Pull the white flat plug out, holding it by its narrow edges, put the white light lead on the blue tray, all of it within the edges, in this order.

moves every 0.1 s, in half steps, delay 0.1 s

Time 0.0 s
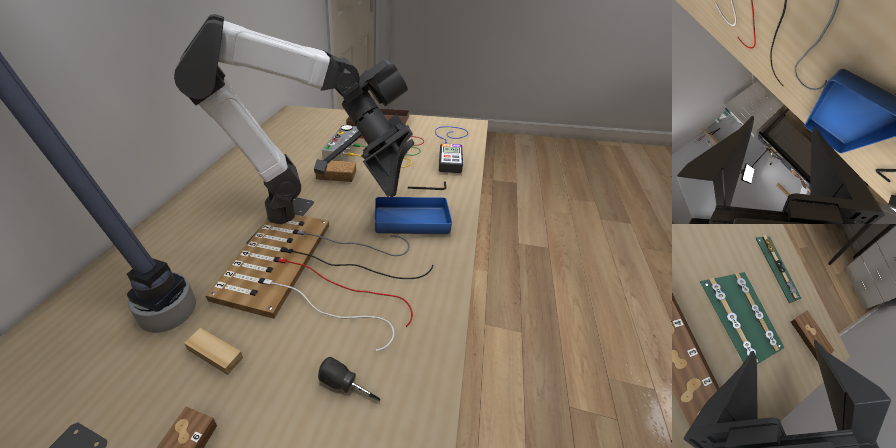C536 R456601249568571518566450444075 L524602406551564442524554581075

hold
L488500492504500499500
L468500482511502497500
L437500465522502496500
L401506446535504496460
L372514437542502498460
L357524439549496502472
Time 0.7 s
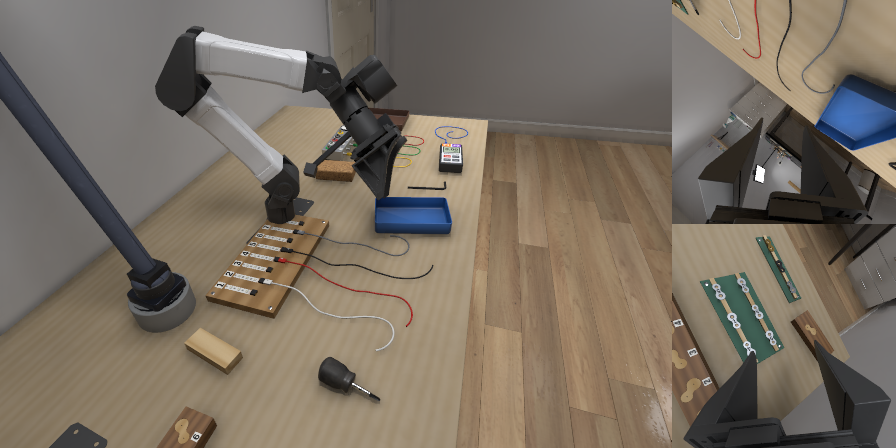C536 R456601249568571518566450444075 L514599397552565444536543583035

L355532449552486507500
L361538461557476506500
L372538473558466502500
L391526480555458491500
L413514477544454479500
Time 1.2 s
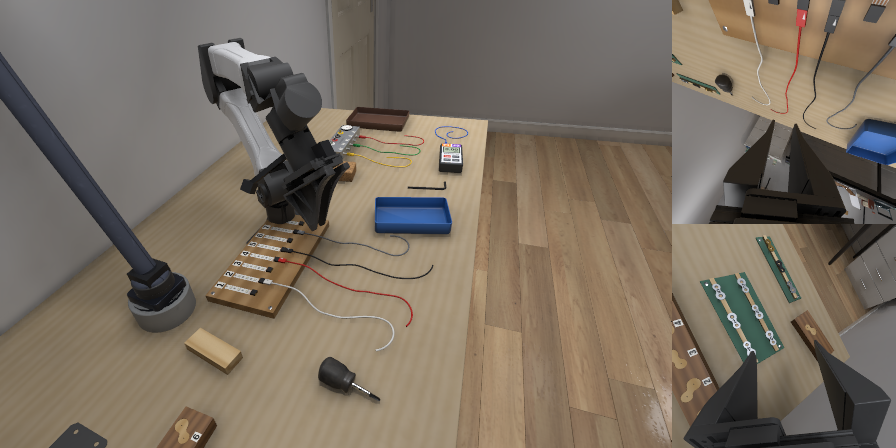C536 R456601249568571518566450444075 L482604382540581458550519584025

L429514466529454473500
L436528462516460475500
L442544462506466481500
L456552466498472485500
L472554469
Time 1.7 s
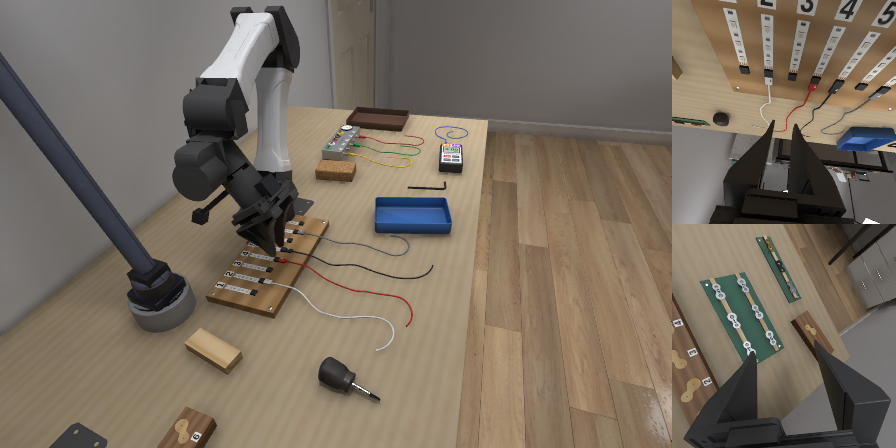C536 R456601249568571518566450444075 L467612376553583480541496591025

L485544473
L496532478
L502522486490492497500
hold
hold
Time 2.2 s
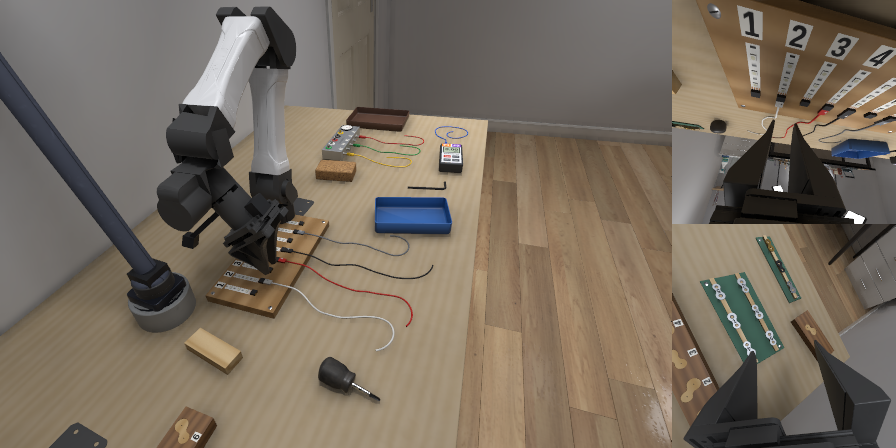C536 R456601249568571518566450444075 L465617374555581480535499594025

L502514492
L499526489497500497500
L495536488497500497500
L495542488
L495540488495500496500
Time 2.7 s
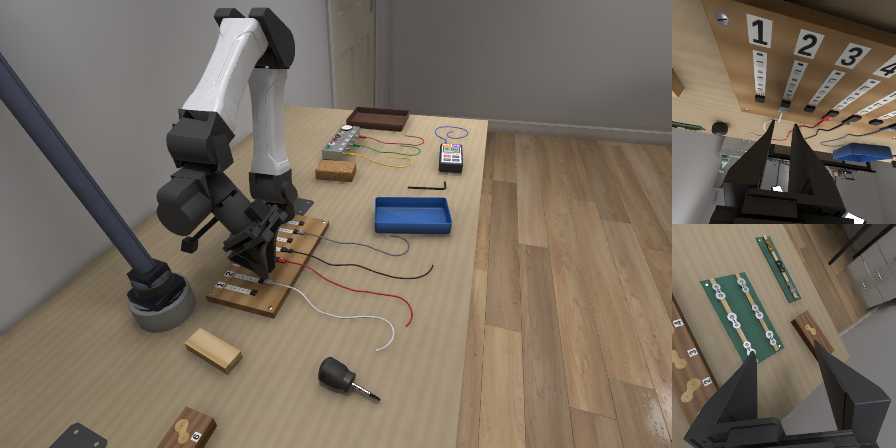C536 R456601249568571518566450444075 L464620373554581480535500594025

L497532489
L499524489
hold
hold
L502508499498500499500
L502506501500500500475
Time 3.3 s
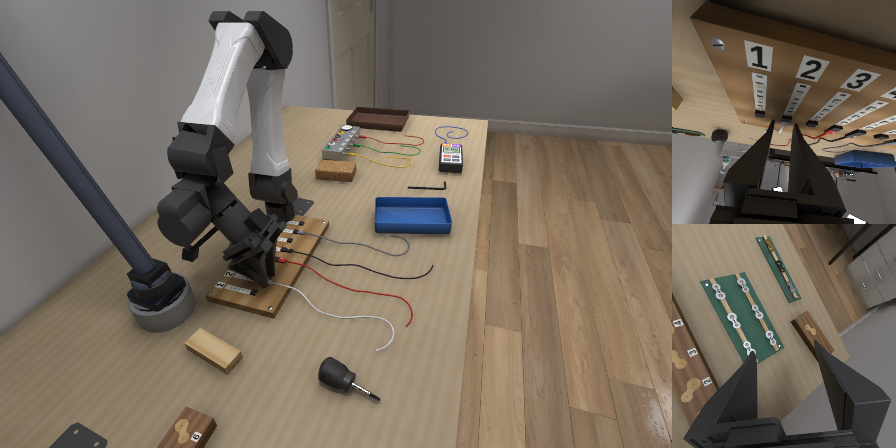C536 R456601249568571518566450444075 L463623372554581479535500594025

L501506502
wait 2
L502504501
L511500497497498495500
L523494494495498490500
L536488490492498483500
L548482487490496476500
L559478484490496472500
L568474482487494467500
L577470481486492463500
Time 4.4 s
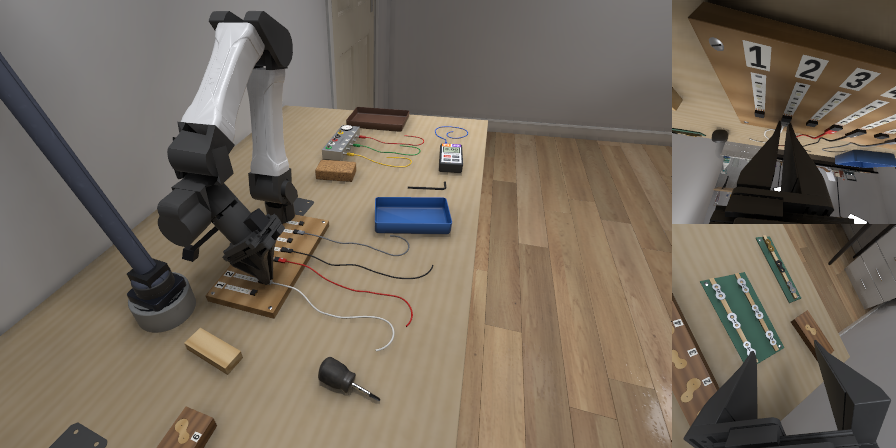C536 R456601249568571518566450444075 L464623372555581480535500594009

L581466480483492458500
L568466482486496463500
L550472486490498472500
L538478490492498479500
hold
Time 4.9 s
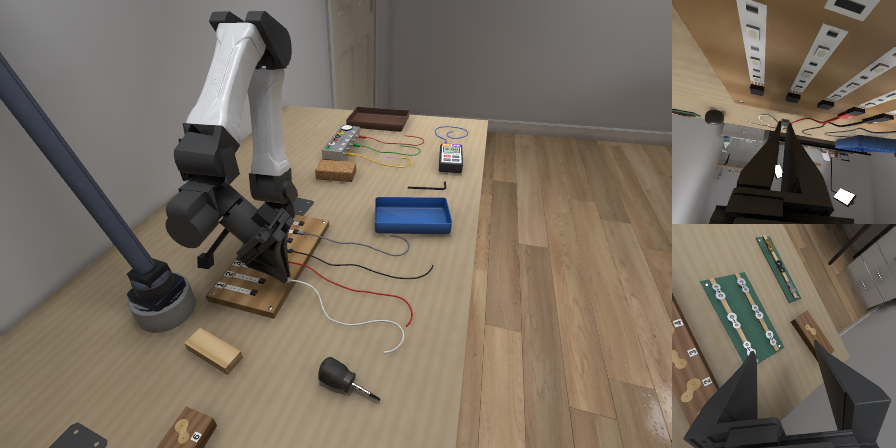C536 R456601249568571518566450444075 L474619370568570478531500595009

hold
hold
hold
L515482498
L517472499
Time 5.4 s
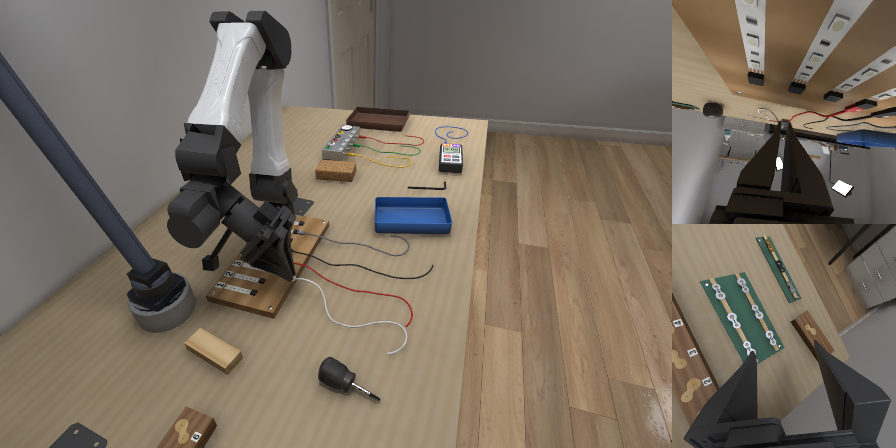C536 R456601249568571518566450444075 L475618369571567478531499595009

L523454499497500497500
L529434500498500499500
L537410501499500502500
L539388501501502504500
L543372510506506508500
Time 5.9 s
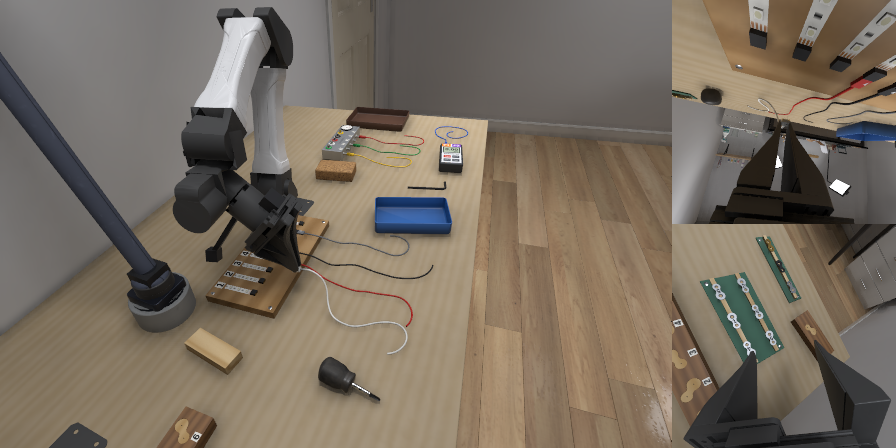C536 R456601249568571518566450444075 L480609368571567477528503596009

L543362523511512512500
L544358536516518515500
L543356546518526516500
L542358554520532518500
L542366562522538519500
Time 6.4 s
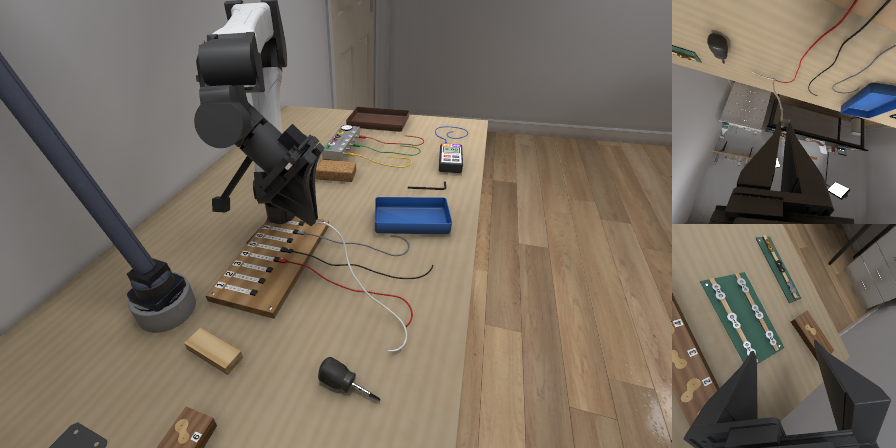C536 R456601249568571518566450444075 L490583370567570475530506595009

L543376573522538519500
L543390581522538517500
L540406591520532516500
L540422597518526516500
L539440601514516515500
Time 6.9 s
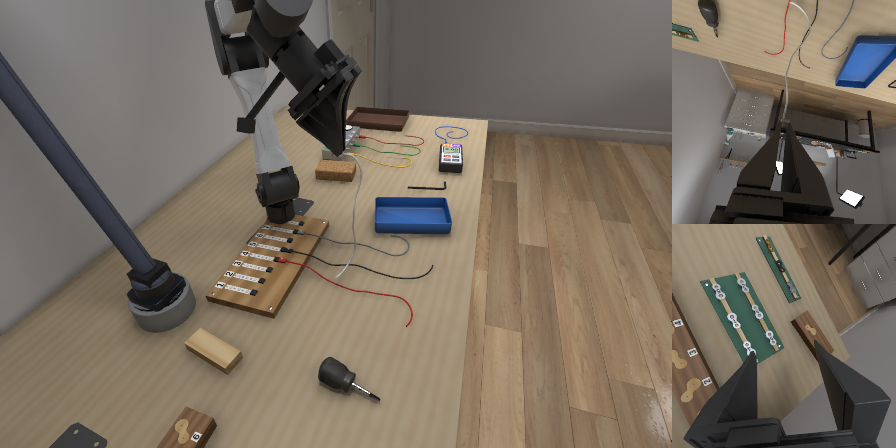C536 R456601249568571518566450444075 L503561383561575474536503593009

L539456601513504512500
L538470599511494512500
L535478594508482509500
L537484588505474506500
L536488584503466505500
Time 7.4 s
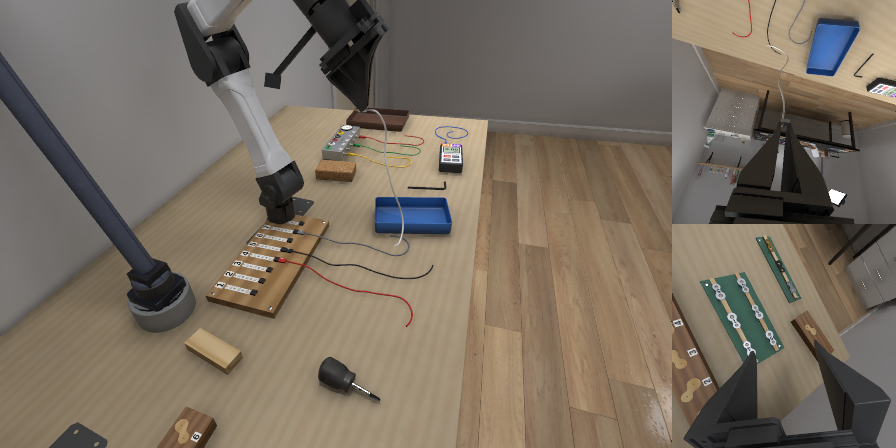C536 R456601249568571518566450444075 L512554402561578485524500597009

L535490581501462502500
L534490577500458500500
L532490570498460499500
L528490562499462498500
L527488552497466495500
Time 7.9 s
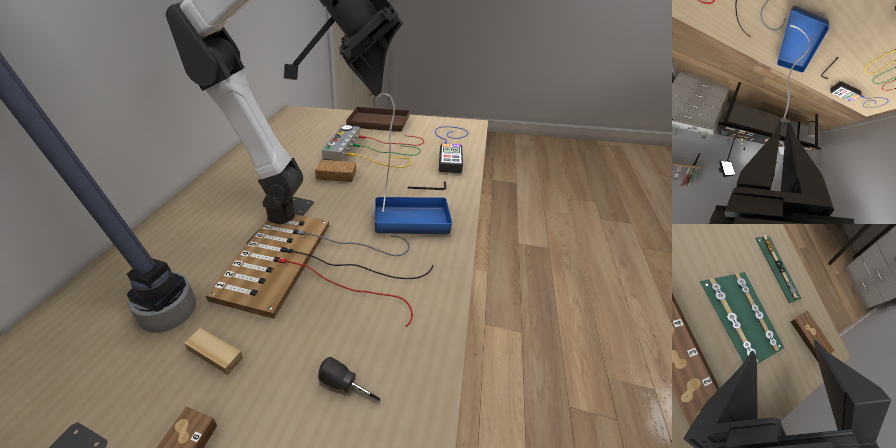C536 R456601249568571518566450444075 L518554416561579502498499600009

L525488543497470495500
L523488536497474495500
L521488529498478493500
hold
L515488513500488494500
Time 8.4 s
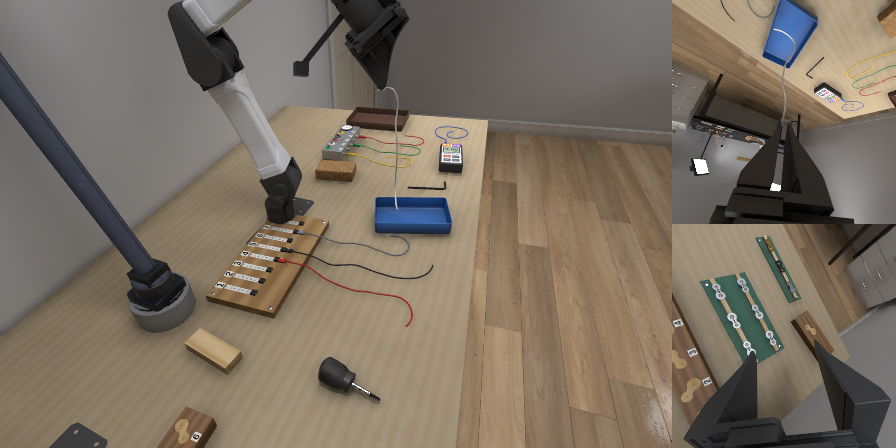C536 R456601249568571518566450444075 L520554422560579510485500599009

hold
hold
hold
hold
hold
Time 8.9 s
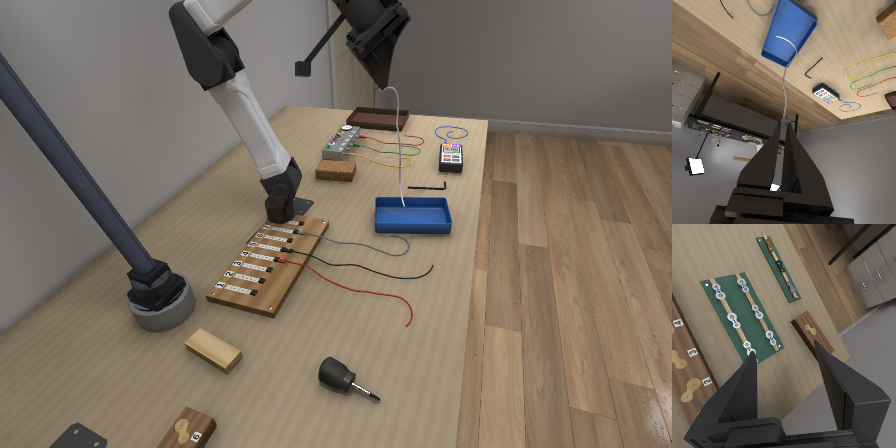C536 R456601249568571518566450444075 L521554423560580510483500599009

hold
hold
hold
hold
hold
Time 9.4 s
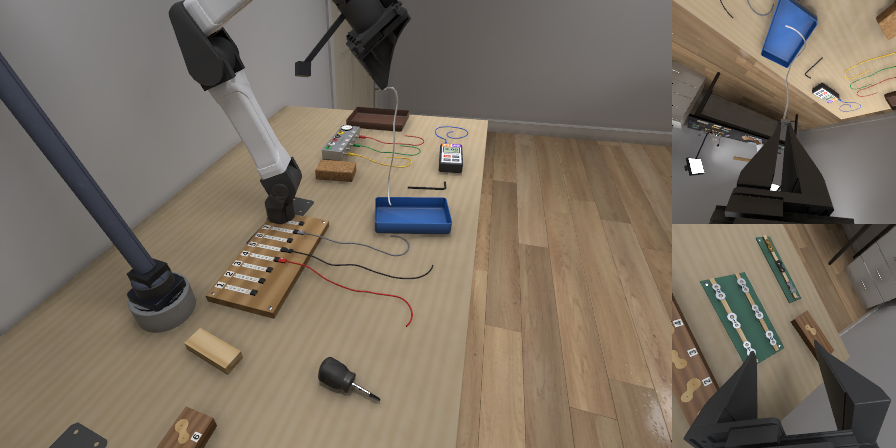C536 R456601249568571518566450444075 L521554423560579510483500599009

hold
hold
hold
hold
hold
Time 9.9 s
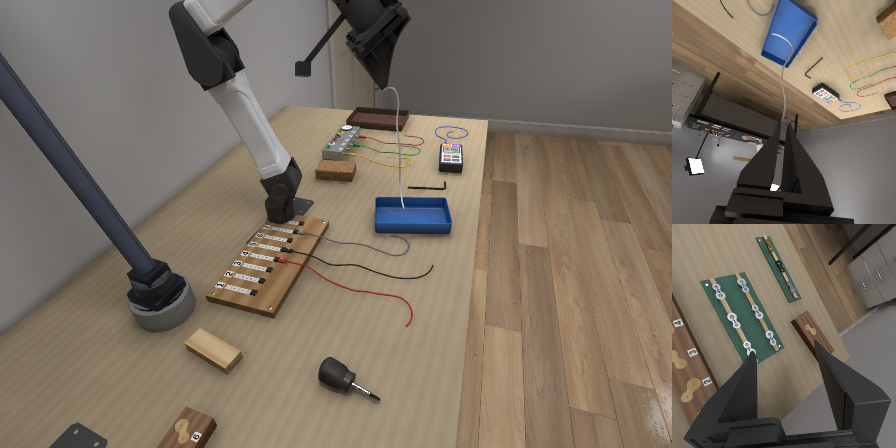C536 R456601249568571518566450444075 L521554423560579510483500599009

hold
hold
hold
hold
hold
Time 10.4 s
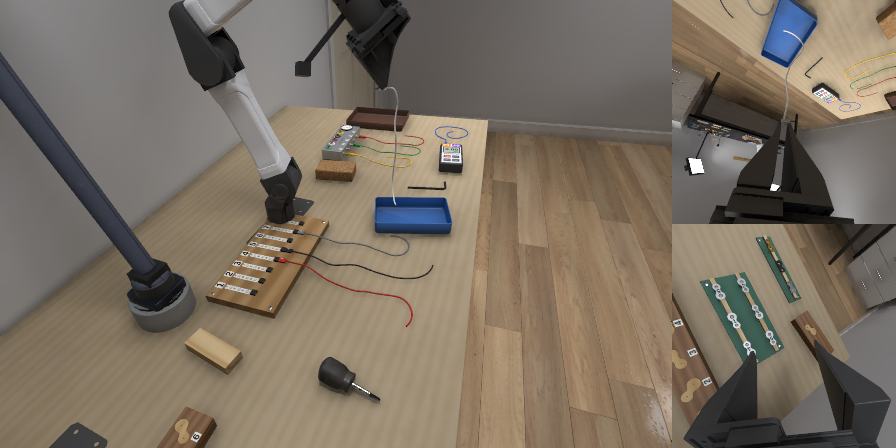C536 R456601249568571518566450444075 L521554423560579510483500599009

hold
hold
hold
hold
hold
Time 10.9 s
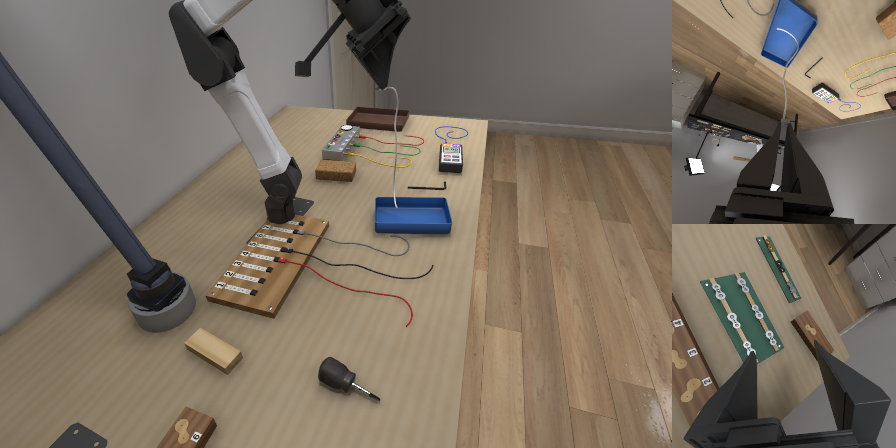C536 R456601249568571518566450444075 L521554423560579510483500599009

hold
hold
hold
hold
hold
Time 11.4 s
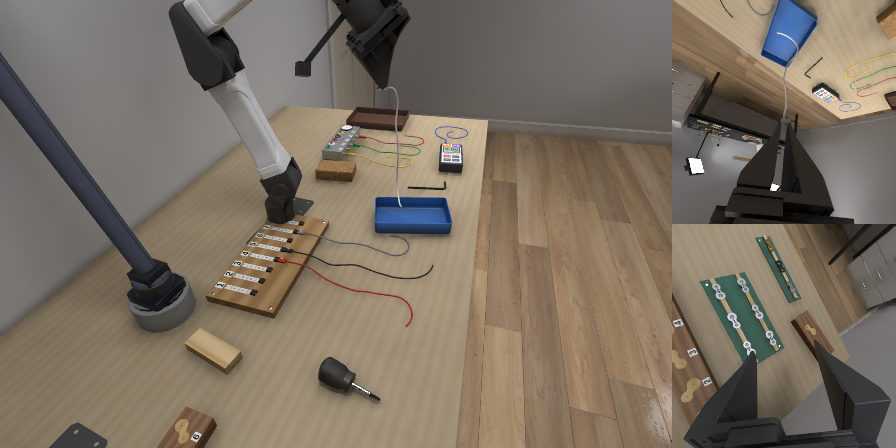C536 R456601249568571518566450444075 L521554423560579510483500599009

hold
hold
hold
hold
hold
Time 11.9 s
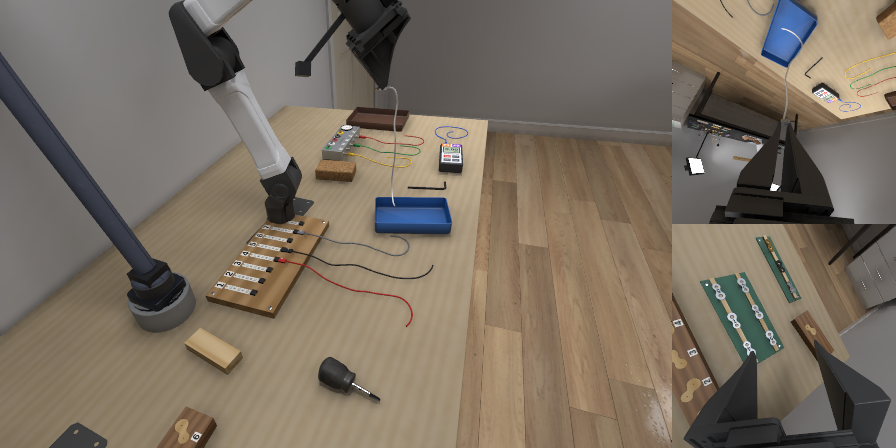C536 R456601249568571518566450444075 L521554423560579510483500599009

hold
hold
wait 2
L509506505499494496500
L508528502499494498500
L508552500500494500500
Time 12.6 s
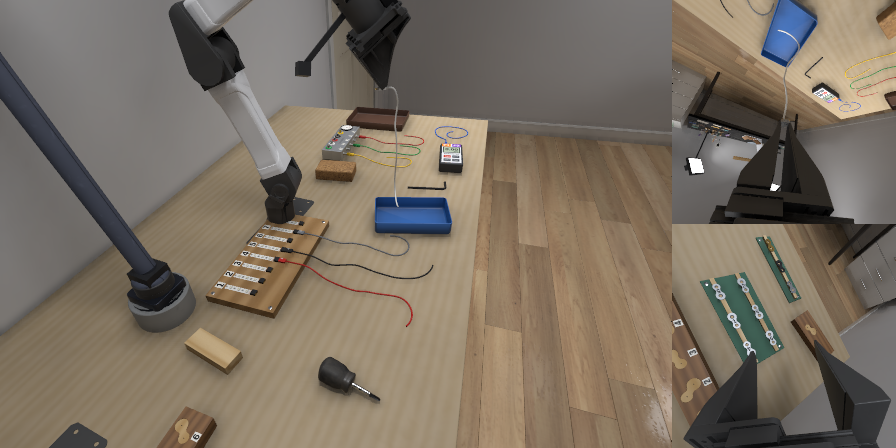C536 R456601249568571518566450444075 L521554423560579510483500599009

L506576500499494502500
L515584498500492500500
L530584498500490494500
L545584496499488489500
L558584494500486487500
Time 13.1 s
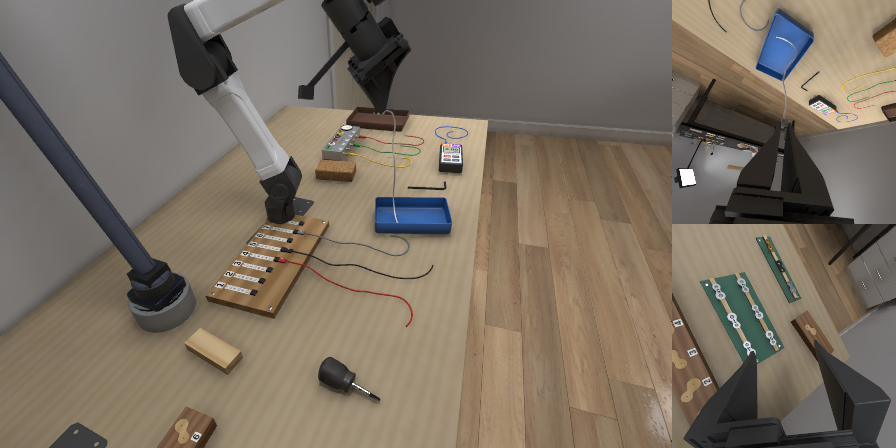C536 R456601249568571518566450444075 L521569422555583512481499598009

L569584493500484487500
L574586490500484487500
L578588492499482489500
L576594491500482492500
L565600492
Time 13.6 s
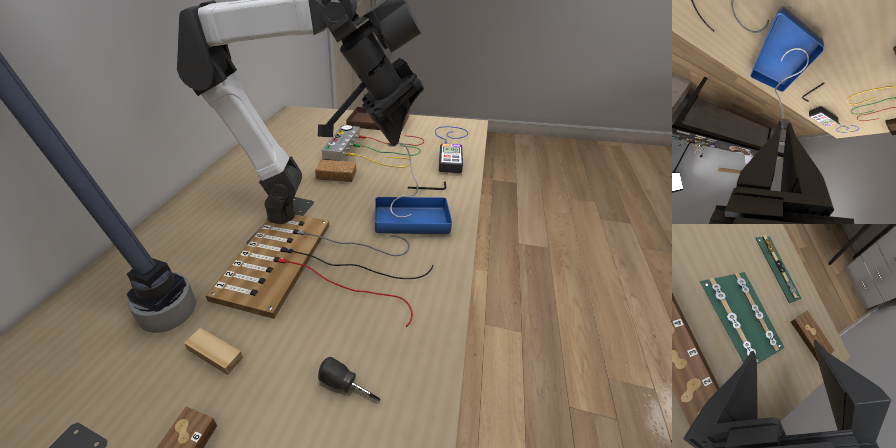C536 R456601249568571518566450444075 L528585421555583515475499597009

L548602493500490492500
L526600495500496492500
L507596498498502491500
L495592496498508491500
L489588495499512489500
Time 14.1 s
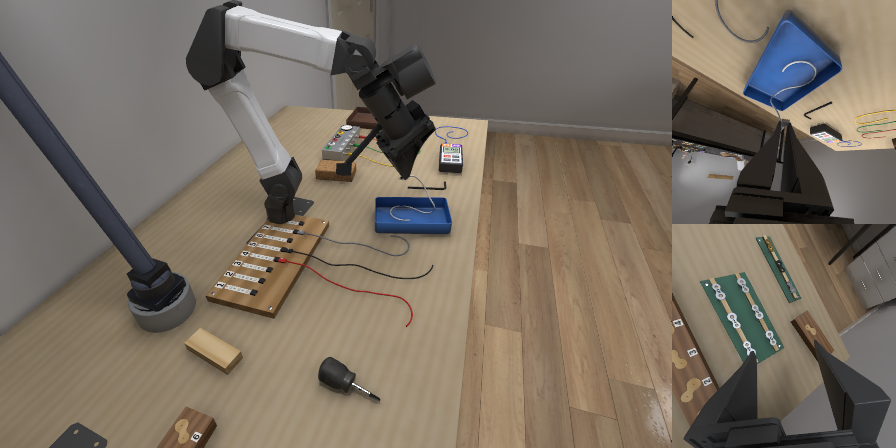C536 R456601249568571518566450444075 L532604421552583517472498596009

L492578493500514487500
L499570489498516487500
L506560485498516487500
L511556483495516488500
L511548483495514488500
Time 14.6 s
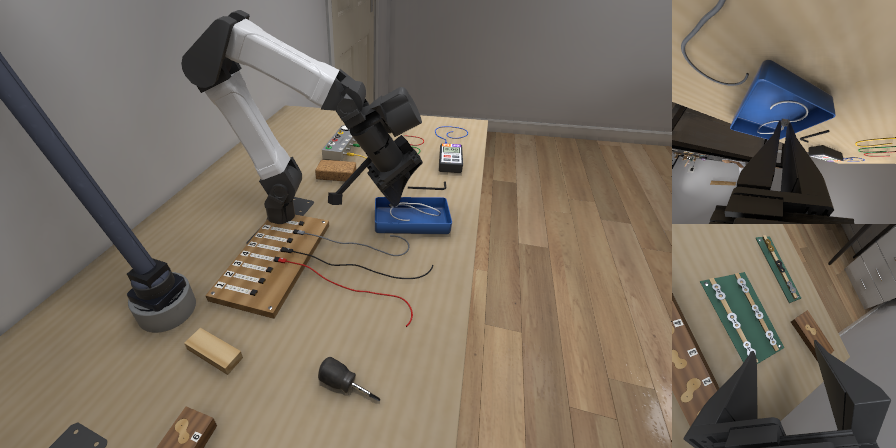C536 R456601249568571518566450444075 L527619421553583515476498597009

L511542483497514491500
hold
hold
L507512490
hold
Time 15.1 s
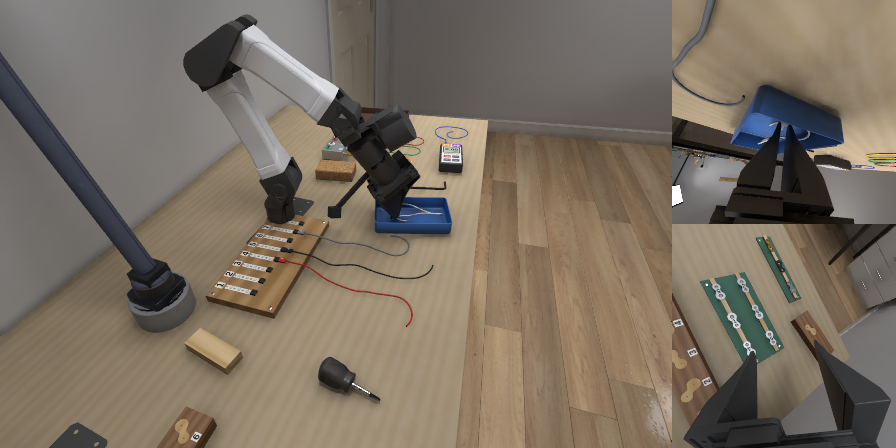C536 R456601249568571518566450444075 L528625420557581512480500598009

hold
hold
hold
L496510493499506502510
hold
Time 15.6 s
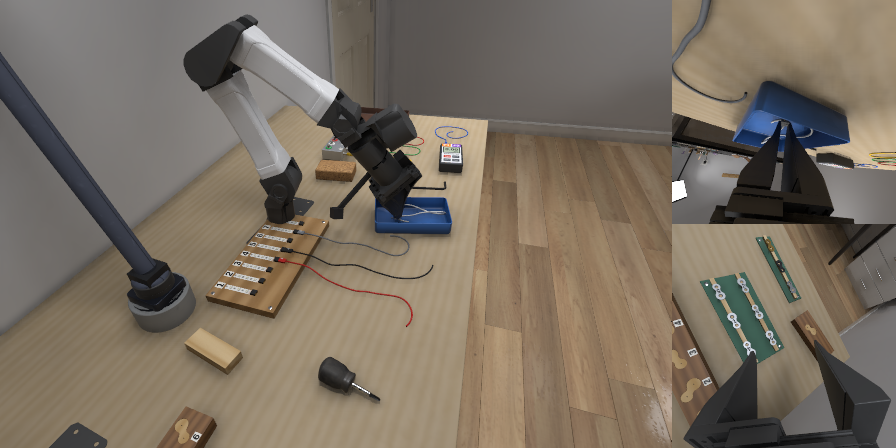C536 R456601249568571518566450444075 L529624420559580511480500598011

hold
hold
L495508494
L493488494
L490462493
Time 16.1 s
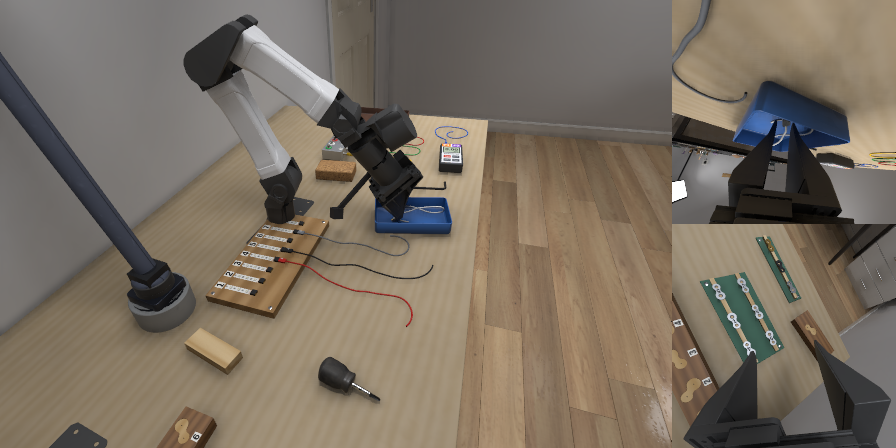C536 R456601249568571518566450444075 L529624420559580511480500598019

L482426491
L478388489498504499540
L475356486499504498540
L460352488498502499540
L444378492500502508522
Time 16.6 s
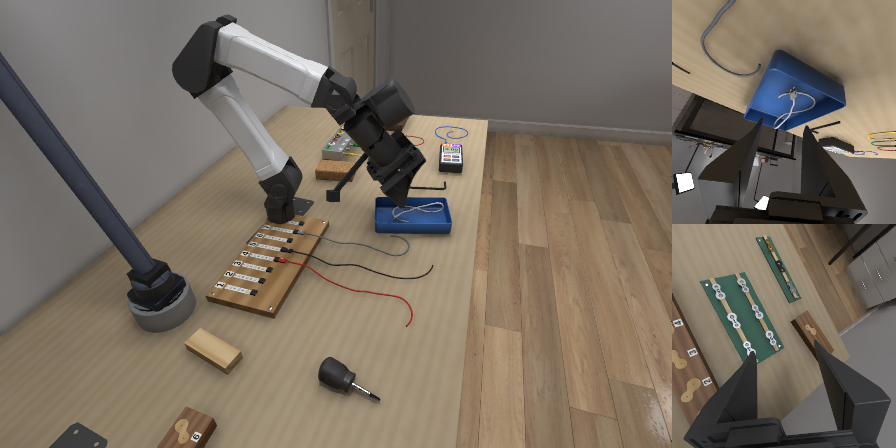C536 R456601249568571518566450444075 L529606418563577509483502598059

L436410498
L441448503
hold
hold
hold
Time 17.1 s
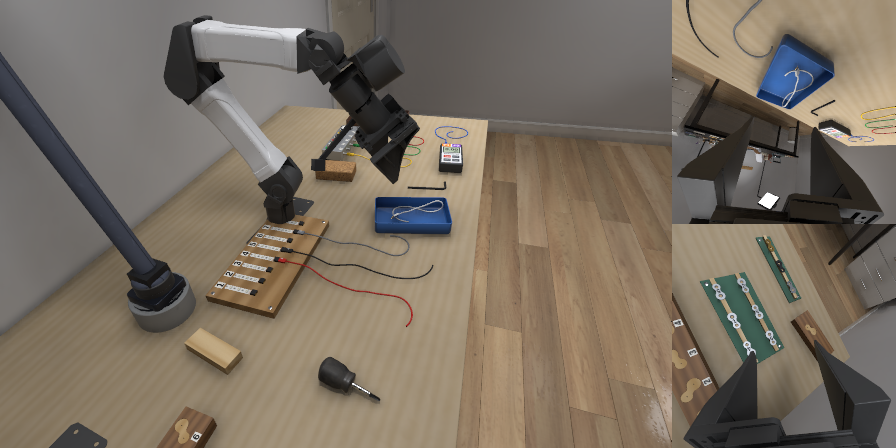C536 R456601249568571518566450444075 L522596417559580508484502599075

hold
hold
hold
hold
hold
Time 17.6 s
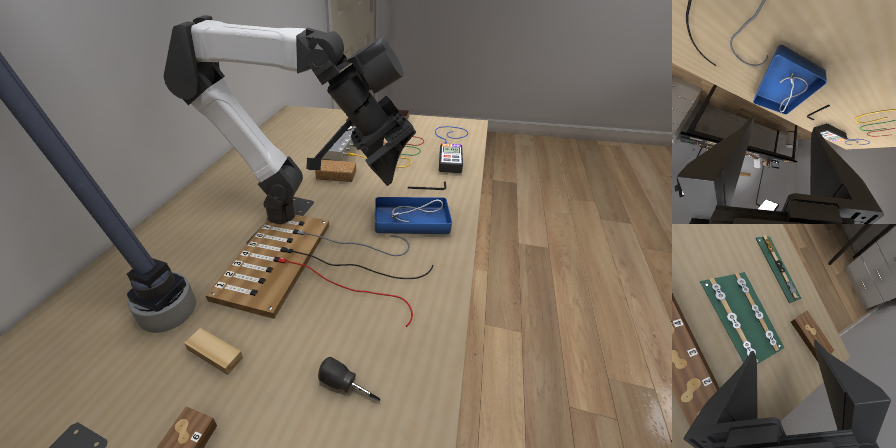C536 R456601249568571518566450444075 L521596418557582509483501599075

hold
hold
hold
hold
hold
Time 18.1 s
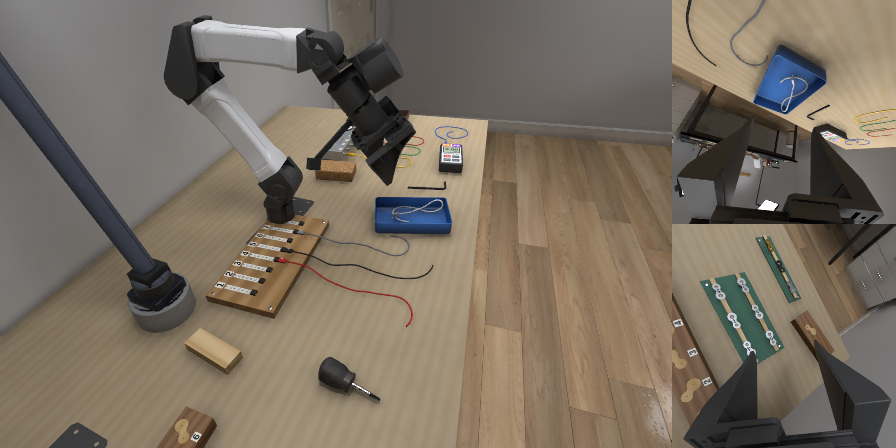C536 R456601249568571518566450444075 L521596418557582509483501599075

hold
hold
hold
hold
hold
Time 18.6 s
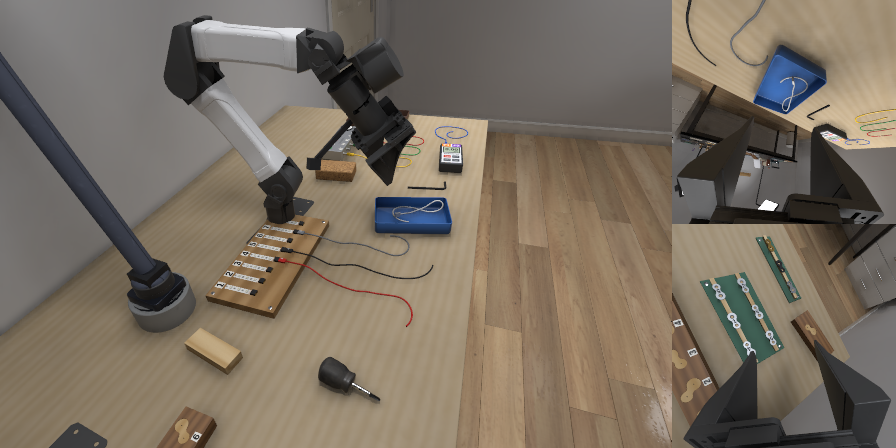C536 R456601249568571518566450444075 L521596418557582509483501599075

hold
hold
hold
hold
hold
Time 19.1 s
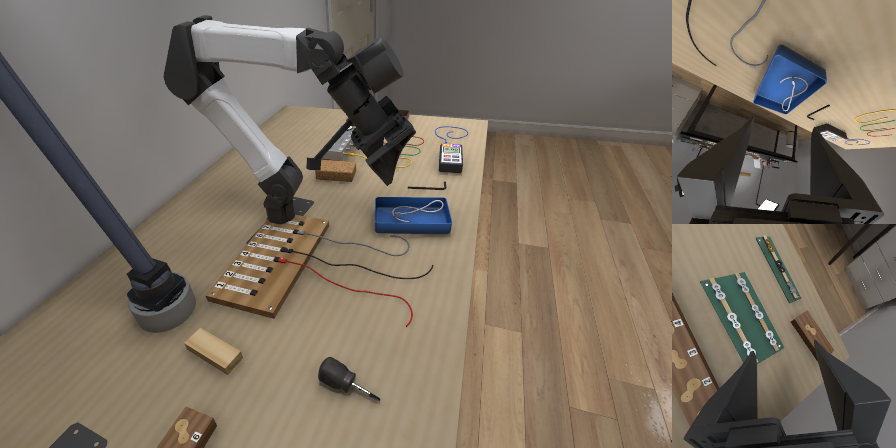C536 R456601249568571518566450444075 L521596418557582509483501599075

hold
hold
hold
hold
hold
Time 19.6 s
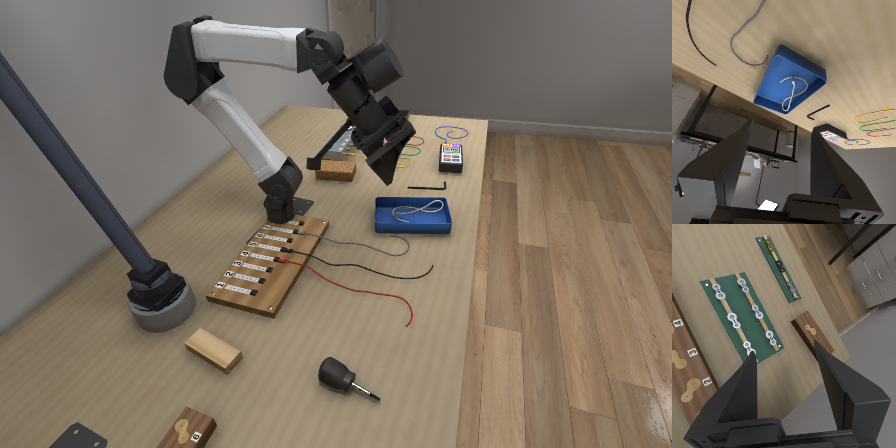C536 R456601249568571518566450444075 L521596418557582509483501599075

done
